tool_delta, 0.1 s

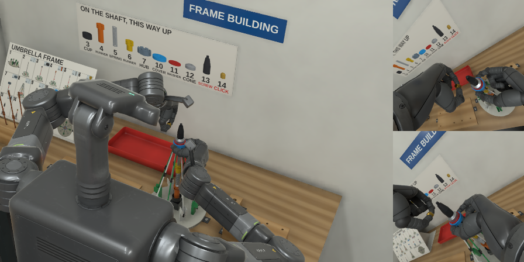R 13 966 1239, -61 26 75, 78 0 63, 22, tips 15 21 124, 15 72 125, 6 46 63, -10 43 56, -22 42 51. L -29 920 1257, -1 100 -1, -33 -1 -94, 1, tips 18 -35 106, 18 -58 108, 6 -45 63, -10 -43 56, -22 -42 50. Base. Camera 1247, 4 59 80, 100 -6 0

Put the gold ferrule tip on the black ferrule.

R500500500500500500485t500512498i501488498m500500500r500500500l500500500 L528500471500501510499t501494498i501506497m500500500r500501500l500500500 B500500500
